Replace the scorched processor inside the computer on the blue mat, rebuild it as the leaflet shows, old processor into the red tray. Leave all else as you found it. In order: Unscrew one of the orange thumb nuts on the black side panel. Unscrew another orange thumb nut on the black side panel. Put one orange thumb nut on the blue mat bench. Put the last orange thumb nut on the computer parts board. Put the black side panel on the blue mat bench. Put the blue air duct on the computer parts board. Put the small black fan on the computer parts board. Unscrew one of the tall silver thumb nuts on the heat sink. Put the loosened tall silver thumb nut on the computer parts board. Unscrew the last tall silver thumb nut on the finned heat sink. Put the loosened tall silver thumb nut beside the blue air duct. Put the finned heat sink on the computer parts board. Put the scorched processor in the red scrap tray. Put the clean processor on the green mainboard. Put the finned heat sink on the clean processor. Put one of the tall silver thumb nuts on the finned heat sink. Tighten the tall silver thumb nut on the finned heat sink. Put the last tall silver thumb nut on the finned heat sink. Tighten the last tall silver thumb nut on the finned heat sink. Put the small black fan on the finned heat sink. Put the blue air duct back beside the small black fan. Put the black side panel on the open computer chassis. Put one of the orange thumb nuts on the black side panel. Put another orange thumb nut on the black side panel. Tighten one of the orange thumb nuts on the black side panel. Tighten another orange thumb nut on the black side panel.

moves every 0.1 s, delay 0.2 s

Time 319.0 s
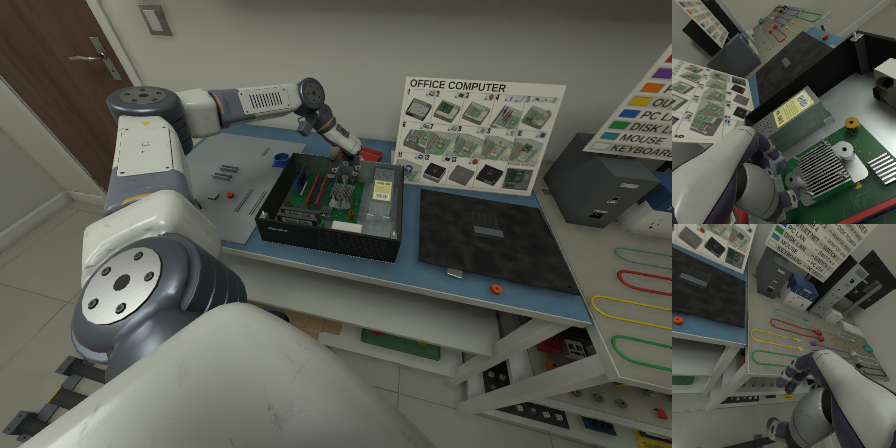C548 R614583253500600500571500571037t515520624i524573625m506573625r490540566l478539560e616545155 L507611401499600499400499506013t515473625i515433625m506458571r490460563l479461557e423552353 E545548

L501500499501458499500m500500502
L501500499500459499500m500499502e495498496
L502500498500458500500t506501500
L502500497500456500500t510502501
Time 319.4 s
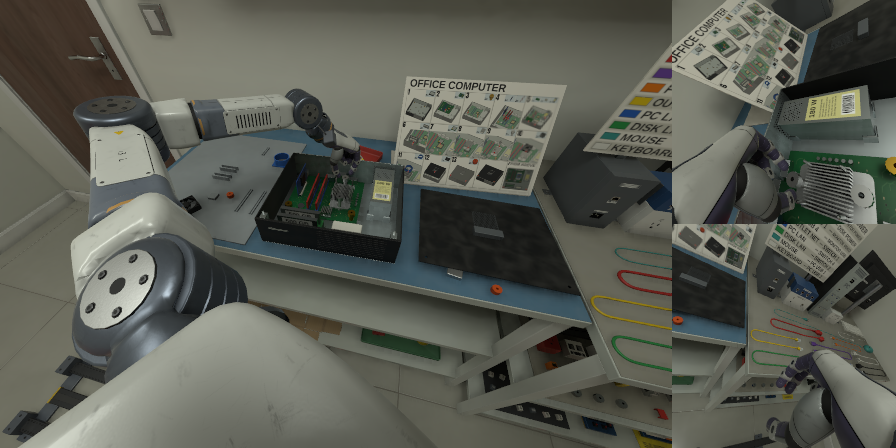C548 R614583253500600500571500571037t515520624i524573625m506573625r490540566l478539560e616545155 L507611401500600500414500449012t509472624i515433625m506458572r490460565l478461559e416554348 E545548

L504500496500454500500t514503501
L502499498500449501500
L501500500500443501500t500501500e539488521
L500501501500437501500t497500500
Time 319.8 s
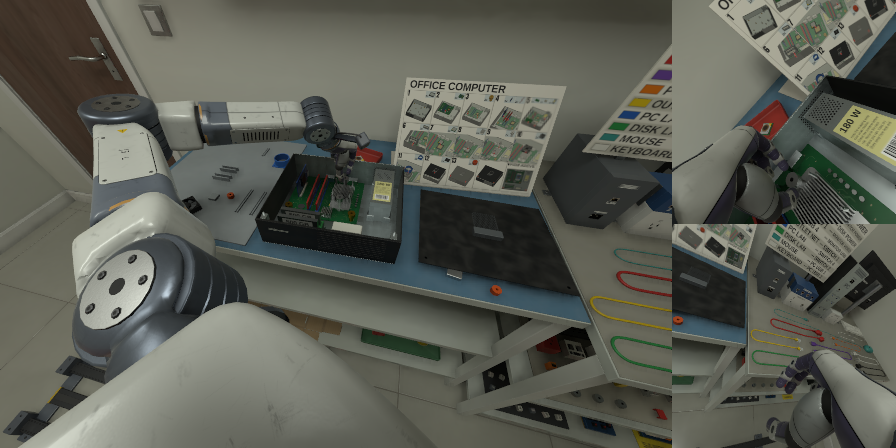C548 R614584253500600500571500571037t515520624i524573625m506573625r490540566l478539560e616546155 L507612401501600499456500410013t516473624i515433625m507457574r490460566l478461559e418553350 E545548

L500500501500434501500e559485523
L500500500499434501500
L500499500500434502500
L500500500499433502500e555500511
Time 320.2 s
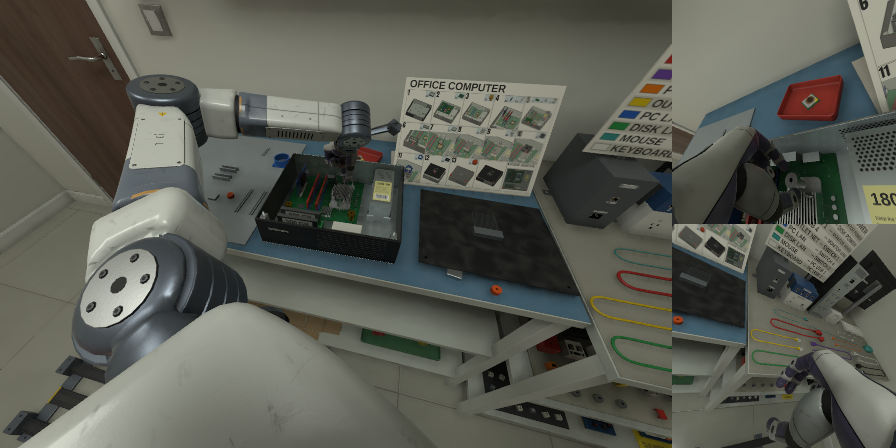C548 R614584253500600500571500571037t515520624i524573625m506573625r490540566l478539560e616546155 L507612401502600499536499407014t516474624i515433625m507457574r490460566l478461559e435548358 E545548

L501501499498434501500e553495507
L501502499499443501500t500496500i501505500e543493503
L501506499499467501500
L500509499499488501500t500496500i501505500
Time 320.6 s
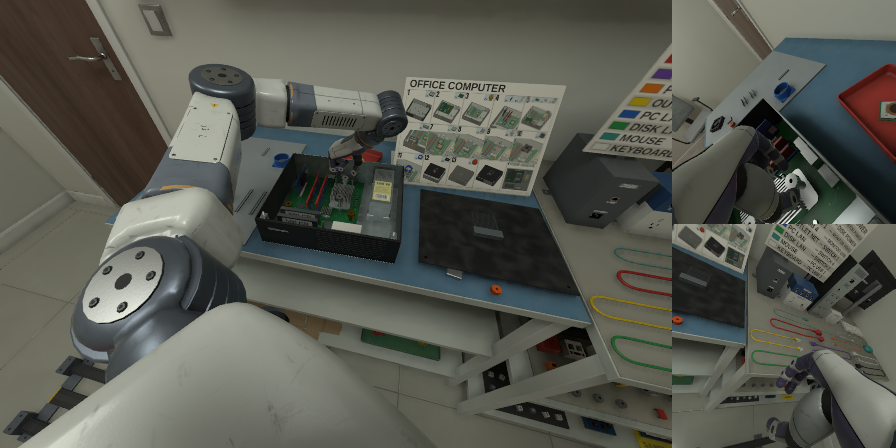C548 R614584253500600500571500571037t515520624i524573625m506573625r490540566l478539560e616546155 L507612401501600500595499469013t515473624i515433625m507457574r490460566l478461559e456547362 E545548

L499508499t500496500
L500504500500500500500i499500500
Lt500501500i500501500
Lt500496499i500506499
